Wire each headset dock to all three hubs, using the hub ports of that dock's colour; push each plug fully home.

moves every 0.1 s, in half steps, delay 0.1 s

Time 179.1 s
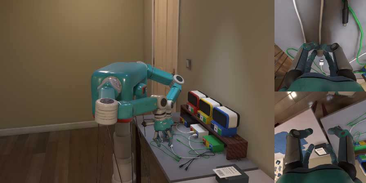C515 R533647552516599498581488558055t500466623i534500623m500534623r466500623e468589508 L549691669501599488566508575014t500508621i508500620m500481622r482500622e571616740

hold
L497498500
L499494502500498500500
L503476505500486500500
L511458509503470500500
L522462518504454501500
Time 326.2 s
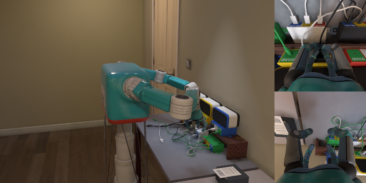C515 R580647590516599506541488590055t500466623i534500623m500534623r466500623e547589520 L601668699520598505416514552006t500506621i508500621m500487623r489500623e540606747

L525490507497500503500
L519490505
L512492504500498497500
hold
hold
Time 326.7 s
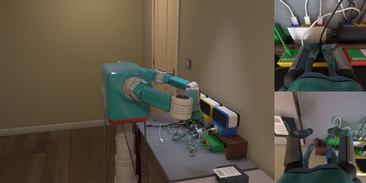C515 R581647590515599506541488590055t500466623i534500623m500534623r466500623e547589520 L601667699517598504416512553005t500506621i508500621m500488623r489500623e541606746

hold
L510492503t500482486i471500475m500531474r533500472
L507492503t500498496i489500490m500514489r515500488
Lt500517502i513500501m500491499r490500499
L506492502t500524503i523500502m500482500r481500500
L503492503t500526504i526500503m500479501r479500501
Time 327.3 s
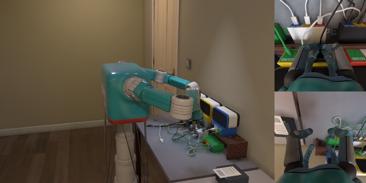C515 R581647590515599506541488590055t500466623i534500623m500534623r466500623e547589520 L601667699517598504416513552014t500514620i511500620m500487621r486500622e541606747

L505494504t500513501i517500502m500477502r477500501
L506494505t500503500i507500500m500479501r480500501
L506490502i501500500m500479501r483500500
L504480501i499500500m500479502r493500501
L498472499m500479502r504500501
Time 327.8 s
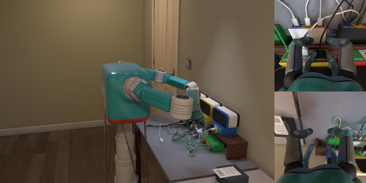C515 R581647590515599506541488590055t500466623i534500623m500534623r466500623e547589520 L600666698518598504416513553044t500531623i532500623m500474621r462500622e540606748

L478476495m500481502r507500501
L452486489500494500500r507500500
L420496481497480503500m500504501
L402496477495462503500m500512500
L396496482493450505500m500513500e481520526
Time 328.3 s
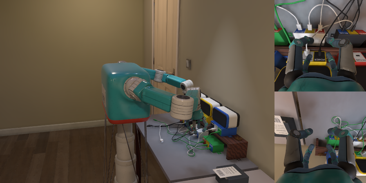C515 R581647590515599506541488590055t500466623i534500623m500534623r466500623e547589520 L584663695516599505409513539057t500531623i531500623m500461624r468500623e537608753

L397500494493442505500r501500500
L407508520493438505500
L422514542495436503500
L439518559495434503500
L453520567495434503500
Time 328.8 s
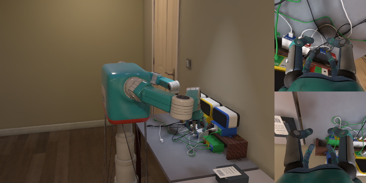C515 R581647591515599506541488590055t500466623i534500623m500534623r466500623e547589520 L561666702509599507402510482049t500531623i531500623m500469623r469500623e527615764

L462522572496436505500
L465522572497438503500
L465520572500436503500
L465520572500436503500
L463522573500436503500e436502544
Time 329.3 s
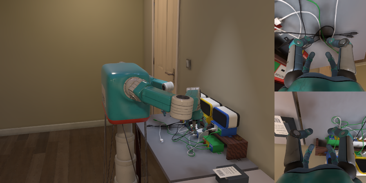C515 R581647590515599506541488590055t500466623i534500623m500534623r466500623e547589520 L552672719502600508425507434049t500531623i531500623m500469623r469500623e511620778

L461524577500436503500
L459524582503438503500
L456526586503438503500
L457528584503446503500
L462532575503456503500
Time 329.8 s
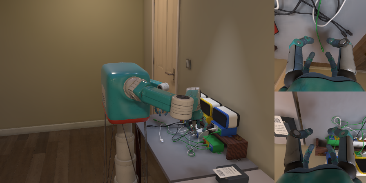C515 R581647590515599506541488590055t500466623i534500623m500534623r466500623e547589520 L541679742495600508475507403049t500531623i531500623m500469623r469500623e491619789

L474536554504468501500
L486536530503482500500
L494522511500492500500
hold
hold
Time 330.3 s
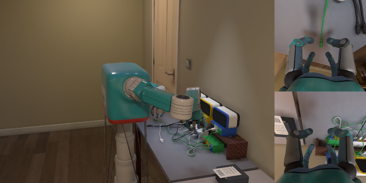C515 R581647590515599506541488590055t500466623i534500623m500534623r466500623e547589520 L536687752492599509496508400049t500531623i531500623m500469623r469500623e484619790

hold
hold
L492520504501504498500t500496500i496500500m500505500r504500500
L484540507500508497500t500495500i495500500r505500500
L485540506t500495500i495500500m500506500
L493526502500502500500t500495500i495500500m500506500r505500500
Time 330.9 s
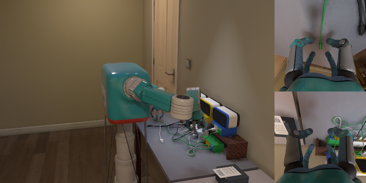C515 R581647590515599506541488590055t500466623i534500623m500534623r466500623e547589520 L534693753493599509492508401041t500527623i527500623m500473623r472500623e482622790

L498518499t500495500i495500500m500506500r505500500
L500512500t500495500i495500500m500506500r505500500
L500508500t500495500i495500500m500506500r505500500
L498504499t500495500i495500500m500506500r505500500
Lt500496500i495500500m500506499r505500500
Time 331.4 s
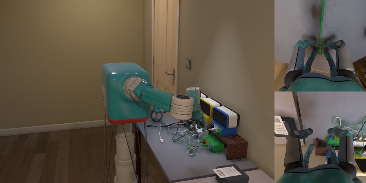C515 R581647590515599506541488590055t500466623i534500623m500534623r466500623e547589520 L535697753493599509492508401026t500520623i521500623m500481624r479500623e482623789

L499504502t500496500i495500500m500506499r505500500
Lt500496500i495500500m500506500r505500500
Lt500496500i496500500r505500500
Lt500496501i496500501m500500499r501500500
Lt500496500i496500500m500499499
